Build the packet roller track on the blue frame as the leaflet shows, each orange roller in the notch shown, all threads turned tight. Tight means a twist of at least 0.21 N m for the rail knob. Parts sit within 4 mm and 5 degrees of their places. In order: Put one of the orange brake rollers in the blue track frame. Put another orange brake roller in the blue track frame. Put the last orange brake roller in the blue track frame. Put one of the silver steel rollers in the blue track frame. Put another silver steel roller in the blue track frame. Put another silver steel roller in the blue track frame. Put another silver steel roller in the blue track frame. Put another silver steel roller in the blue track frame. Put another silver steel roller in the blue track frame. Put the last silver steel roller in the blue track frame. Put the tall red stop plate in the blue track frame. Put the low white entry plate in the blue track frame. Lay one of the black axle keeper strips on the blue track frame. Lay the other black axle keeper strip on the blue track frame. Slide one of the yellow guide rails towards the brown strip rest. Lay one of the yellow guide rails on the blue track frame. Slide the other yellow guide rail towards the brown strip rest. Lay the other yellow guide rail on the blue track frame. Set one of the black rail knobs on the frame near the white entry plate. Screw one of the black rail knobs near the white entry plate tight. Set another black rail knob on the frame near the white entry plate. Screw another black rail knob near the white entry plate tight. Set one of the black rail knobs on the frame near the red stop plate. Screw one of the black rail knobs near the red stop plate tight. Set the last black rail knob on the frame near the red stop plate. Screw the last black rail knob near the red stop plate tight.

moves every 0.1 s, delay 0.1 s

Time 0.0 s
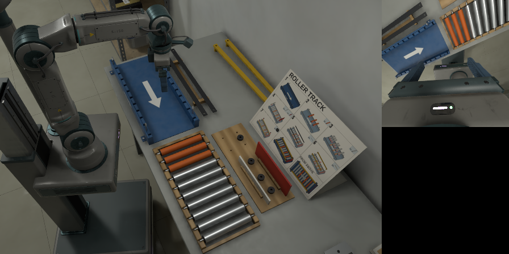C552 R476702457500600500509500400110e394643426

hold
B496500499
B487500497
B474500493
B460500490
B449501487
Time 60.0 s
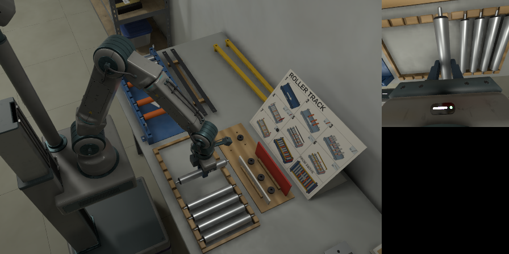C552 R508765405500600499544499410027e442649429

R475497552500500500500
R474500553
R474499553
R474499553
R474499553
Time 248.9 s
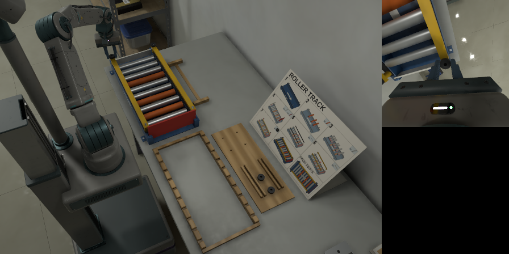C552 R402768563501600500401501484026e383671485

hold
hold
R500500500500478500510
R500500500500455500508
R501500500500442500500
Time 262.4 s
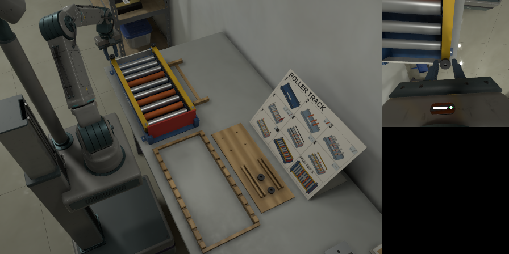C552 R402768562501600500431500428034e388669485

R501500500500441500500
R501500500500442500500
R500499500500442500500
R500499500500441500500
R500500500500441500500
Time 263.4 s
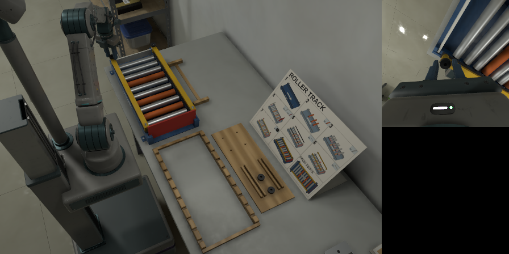C552 R402769562501600500593499464034e404666486

R500500500499442500500
R501500500500441500500
R501499499500441500500
R500499499500441500500
R500500500500442500500
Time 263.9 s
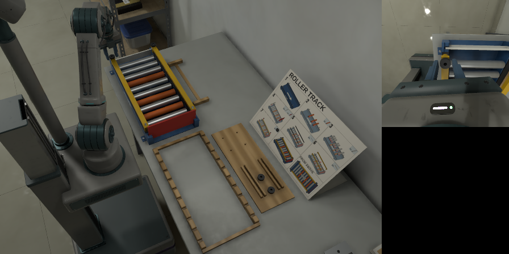C552 R402768562501600499579500562034e412666486

R500501500500442500500
R500500500500442500500
R500500500500441500500
R500499500500441500500e514503502
R500500500500441500500
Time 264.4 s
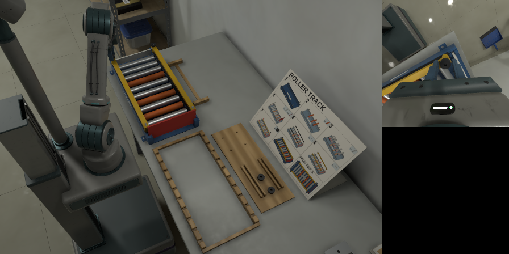C552 R402769562501600500487500599034e421667488

R500500500500442500500
R501500500500442500500
R500500500500442500500
R500500499500441500500
R500500500500449500485
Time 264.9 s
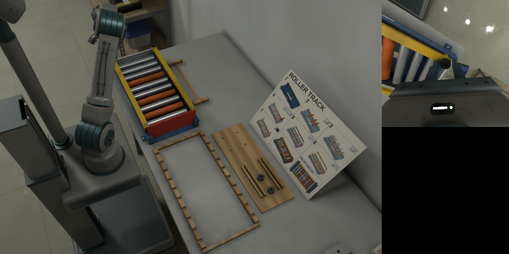C552 R402769562501600500408501539034e429670489

R500500500500487500500
R500500500500530500500
R500500500500554500500
R500500500500559500500
R500500500500559500500e479493496
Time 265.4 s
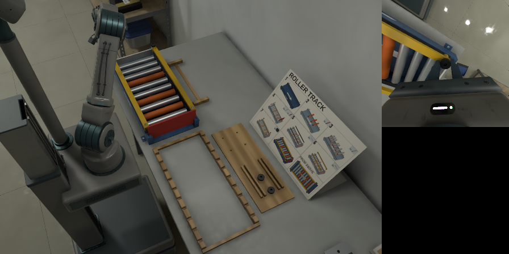C552 R402769562500600500417500556025e430670489

R500500500500559500490
R500500500500559500500
R500500500500559500500
R500500500500558500500
R500499500500558500500
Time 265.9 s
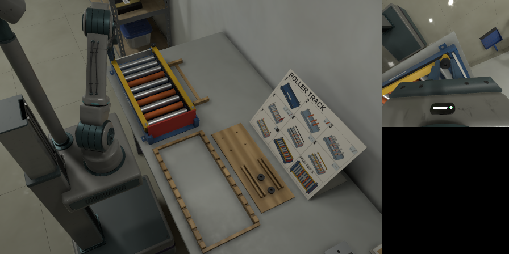C552 R402769562500600500506500600025e420667488

R500499500500559500500
R500499500500559500500
R500499500500558500500
R500499499500558500500e481498498
R500499499500559500500
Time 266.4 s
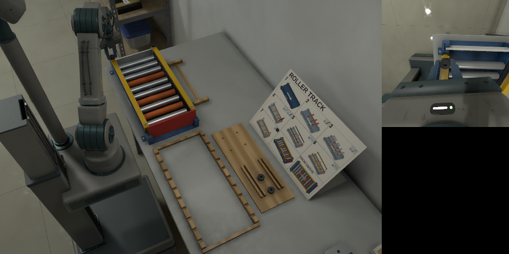C552 R402769562500600500593500536025e411666486

R500499499500559500500
R500499499500559500500
R500499499500558500500
R500499500500558500500
R500499500500559500500
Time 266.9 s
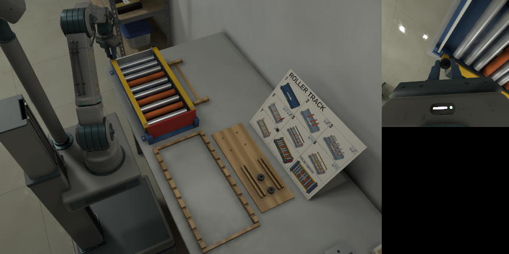C552 R402769562500600500585500447025e404666486

R500499500500559500500
R500499500500559500500e481503499
R500499500500558500500
R500499500500558500500
R500499500500559500500
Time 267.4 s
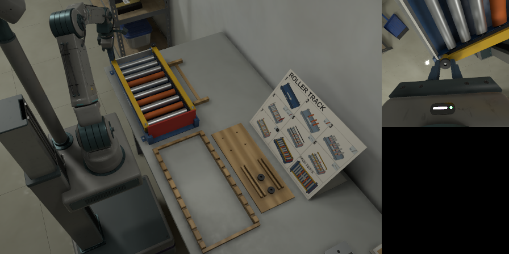C552 R402769562501600500487500401025e394667485

R500499500500559500500
R500499500500559500500
R500499500500559500500e479507499
R500499500500559500500
R500499500500554500500
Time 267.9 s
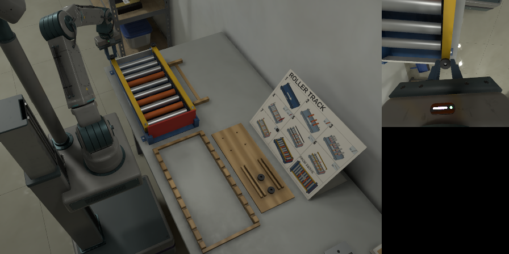C552 R402769562501600500412501452025e387670485

R500499500500535500500
R500499500500515500500
hold
hold
R500498500500477500510
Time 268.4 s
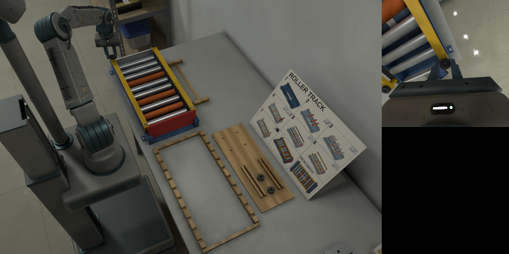C552 R402768562501600500400501492025e382672485

R500498499500455500509
R500498499500444500500
R501500499500444500500
R501500500500444500500
R501500500500444500500
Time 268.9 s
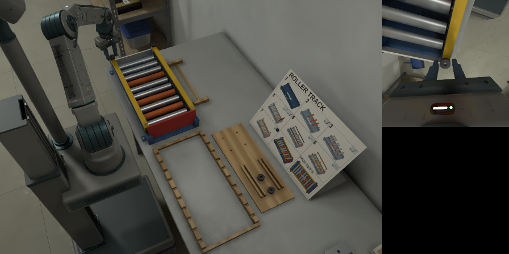C552 R402768562501600500436501423034e388669485

R500499500500444500500
R500499500500444500500
R500500499500444500500e513497501
R500500499500444500500
R500500500500444500500
